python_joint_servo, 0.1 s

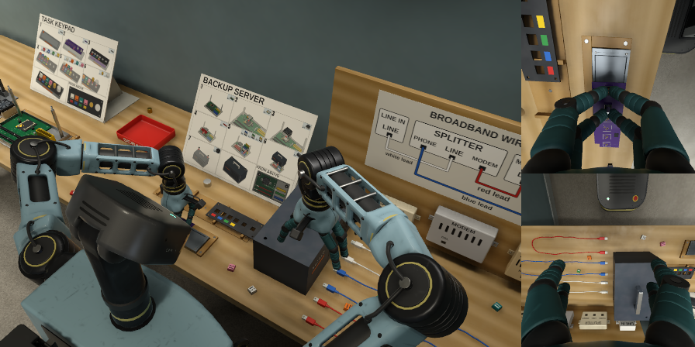R joints 140 33 -123 106 -51 81 147, 423 -123 1072, 0 0 -100, 0 100 0, 112, tips 19 -66 131, 19 66 131, -19 66 131, -19 -66 131. L joints 106 63 -120 108 -89 72 -134, 450 290 865, 1 0 -100, -100 -4 -1, 0, tips 19 8 130, 19 -7 130, -19 -7 130, -19 7 130. Torso joints 661. Base. Camera -164 -374 1872, 61 40 -69, 54 -84 0
right.servo_j([2.446, 0.577, -2.138, 1.844, -0.889, 1.405, 2.566])
right.gripper.move(0.112)
right.move_thumb(0.019, -0.066, 0.131)
right.move_index(0.019, 0.066, 0.131)
right.move_middle(-0.019, 0.066, 0.131)
right.move_ring(-0.019, -0.066, 0.131)
left.servo_j([1.849, 1.092, -2.098, 1.892, -1.546, 1.263, -2.342])
left.gripper.move(0.000)
left.move_thumb(0.019, 0.008, 0.130)
left.move_index(0.019, -0.007, 0.130)
left.move_middle(-0.019, -0.007, 0.130)
left.move_ring(-0.019, 0.007, 0.130)
torso.move(0.661)
base.move(0.000, 0.000, 0.000)

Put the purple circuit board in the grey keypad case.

left.servo_j([1.826, 1.082, -2.102, 1.904, -1.557, 1.242, -2.358])
left.move_thumb(0.019, -0.005, 0.123)
left.move_index(0.019, 0.015, 0.117)
left.move_middle(-0.019, 0.014, 0.118)
left.move_ring(-0.019, -0.015, 0.118)
